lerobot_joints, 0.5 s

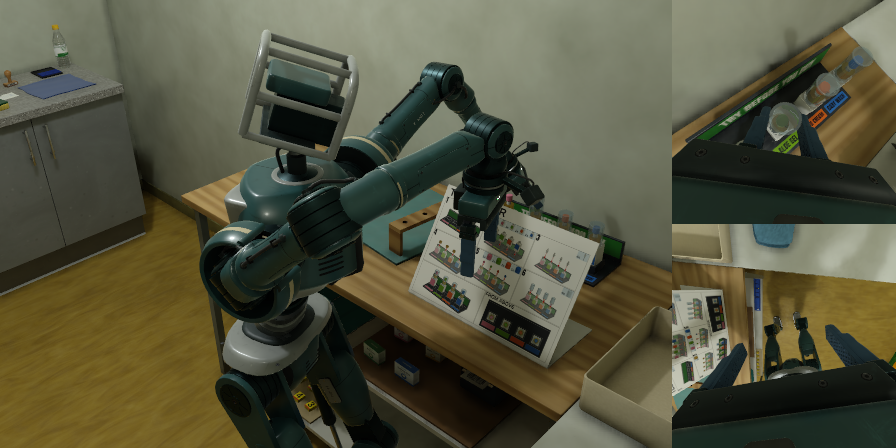R joints 134 18 -102 84 -49 97 -116, 413 -50 446, 0 0 -100, 0 -100 0, 110. L joints -27 125 -53 84 -106 -26 -115, 342 722 150, 60 25 -76, 38 -92 -1, 37. Torso joints 441. Base. Camera 691 -1011 1073, -43 75 -50, 88 48 -4
{"right_j1.pos": 134.1, "right_j2.pos": 18.3, "right_j3.pos": -102.5, "right_j4.pos": 84.0, "right_j5.pos": -49.0, "right_j6.pos": 97.3, "right_j7.pos": -116.3, "right_grip.pos": 100, "left_j1.pos": -27.3, "left_j2.pos": 125.0, "left_j3.pos": -53.1, "left_j4.pos": 84.1, "left_j5.pos": -105.9, "left_j6.pos": -25.7, "left_j7.pos": -114.5, "left_grip.pos": 34, "t1.pos": 441.4, "forward.pos": 0.0, "left.pos": 0.0, "turn_left.pos": 0.0}

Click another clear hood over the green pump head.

{"right_j1.pos": 134.1, "right_j2.pos": 18.2, "right_j3.pos": -102.5, "right_j4.pos": 83.9, "right_j5.pos": -49.0, "right_j6.pos": 97.3, "right_j7.pos": -116.3, "right_grip.pos": 100, "left_j1.pos": -28.1, "left_j2.pos": 121.2, "left_j3.pos": -50.5, "left_j4.pos": 82.6, "left_j5.pos": -105.5, "left_j6.pos": -23.7, "left_j7.pos": -117.3, "left_grip.pos": 24, "t1.pos": 441.4, "forward.pos": 0.2, "left.pos": -0.1, "turn_left.pos": 0.0}
